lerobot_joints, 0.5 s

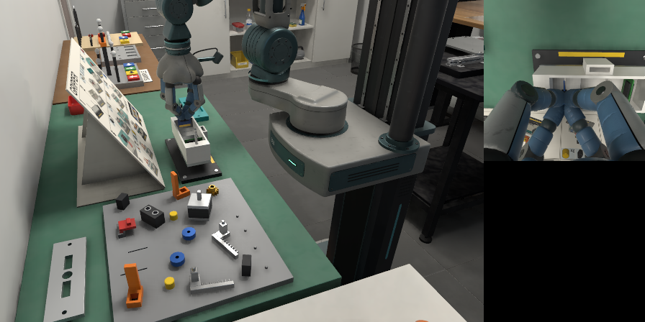R joints 65 -72 -9 136 4 53 -41, 373 -138 961, 0 -4 -100, 71 70 -3, 2, tips 0 -11 155, 11 0 155, 0 11 155, -11 0 155. Torso joints 590. Base. Camera 545 741 1359, -30 -80 -53, -93 36 -1
{"j1.pos": 64.9, "j2.pos": -71.6, "j3.pos": -9.1, "j4.pos": 136.3, "j5.pos": 3.9, "j6.pos": 53.0, "j7.pos": -40.8, "grip.pos": 1, "thumb_x.pos": 0.0, "thumb_y.pos": -10.6, "thumb_z.pos": 154.8, "index_x.pos": 10.5, "index_y.pos": 0.0, "index_z.pos": 154.9, "middle_x.pos": 0.0, "middle_y.pos": 10.7, "middle_z.pos": 154.5, "ring_x.pos": -10.8, "ring_y.pos": 0.0, "ring_z.pos": 154.7, "t1.pos": 590.3, "forward.pos": 0.0, "left.pos": 0.0, "turn_left.pos": 0.0}

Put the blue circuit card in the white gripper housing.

{"j1.pos": 64.4, "j2.pos": -72.1, "j3.pos": -8.4, "j4.pos": 137.7, "j5.pos": 4.8, "j6.pos": 50.8, "j7.pos": -40.4, "grip.pos": 0, "thumb_x.pos": 0.0, "thumb_y.pos": 5.3, "thumb_z.pos": 145.0, "index_x.pos": -14.4, "index_y.pos": 0.0, "index_z.pos": 136.9, "middle_x.pos": 0.0, "middle_y.pos": -12.8, "middle_z.pos": 138.0, "ring_x.pos": 12.8, "ring_y.pos": 0.0, "ring_z.pos": 138.2, "t1.pos": 590.3, "forward.pos": 0.1, "left.pos": 0.0, "turn_left.pos": 0.0}
